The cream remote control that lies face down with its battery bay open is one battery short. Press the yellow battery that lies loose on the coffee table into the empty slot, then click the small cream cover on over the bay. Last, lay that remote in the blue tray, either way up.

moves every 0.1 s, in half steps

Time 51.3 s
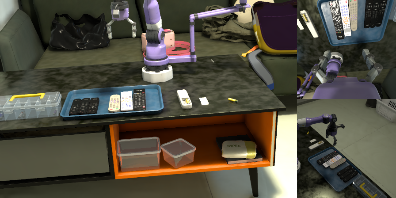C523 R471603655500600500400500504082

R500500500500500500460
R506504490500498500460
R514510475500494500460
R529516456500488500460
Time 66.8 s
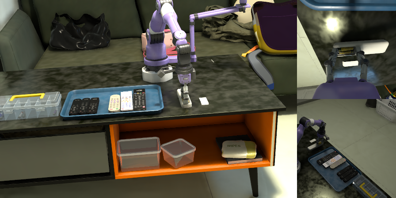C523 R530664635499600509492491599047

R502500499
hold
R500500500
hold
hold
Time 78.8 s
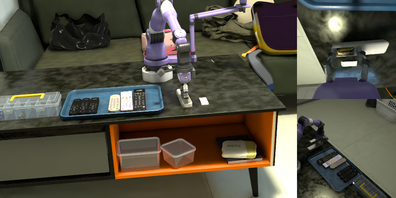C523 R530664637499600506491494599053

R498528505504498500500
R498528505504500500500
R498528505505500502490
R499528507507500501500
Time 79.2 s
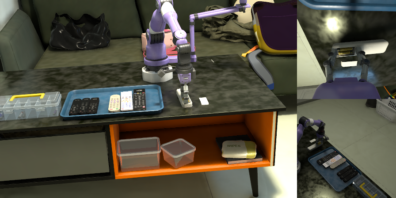C523 R530664636499600509491491599051

hold
hold
R498530510504500500496
hold
hold
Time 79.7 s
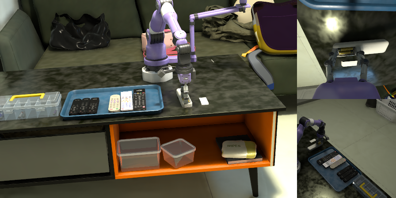C523 R530664636499600510491490599048

hold
hold
hold
hold
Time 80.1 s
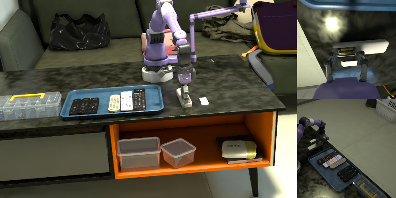C523 R530664636499600510491490599049

R500514504503500501510
R500502500500500500500
R500494496
hold
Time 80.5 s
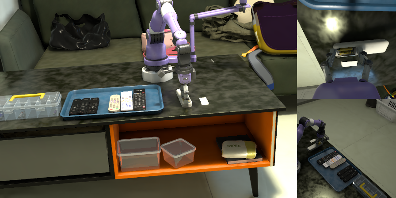C523 R530664636499600510491490599059

hold
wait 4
R501490497497500495500
R500482496495500489500
R498482492490500480500
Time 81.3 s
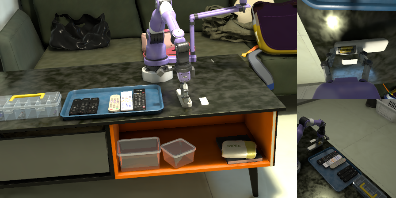C523 R530662635503600507491493599059

R499486489488500477500
R499492494492500484500
hold
hold
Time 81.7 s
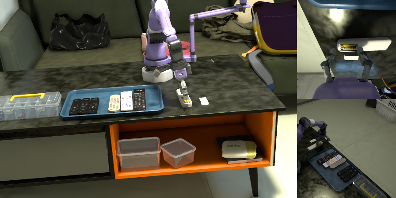C523 R529660634515599501490500599059

R500502500500500500460
R500502500500500500460
R500504500500500500460
R500504500
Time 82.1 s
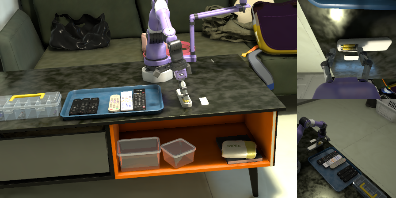C523 R529660634515599501490500599058

R500504500
R500504500500500500460
R500502500500500500478
hold
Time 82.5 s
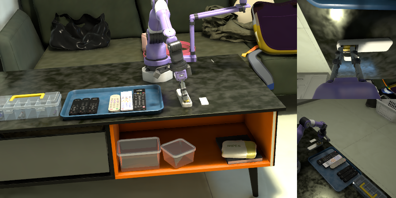C523 R530661634515599501490500599019

R500500500
hold
hold
hold
R500508500
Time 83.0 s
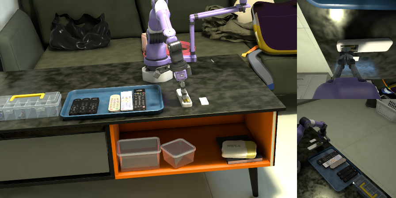C523 R530661634515599501490500599000

R500518500
R500520500
R500518500
R500524500
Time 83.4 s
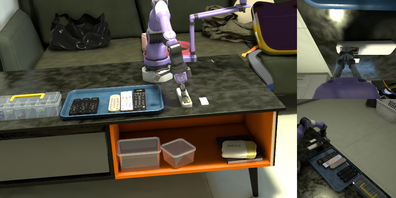C523 R530663634515599501490500599000

R501530502
R499532503
hold
hold
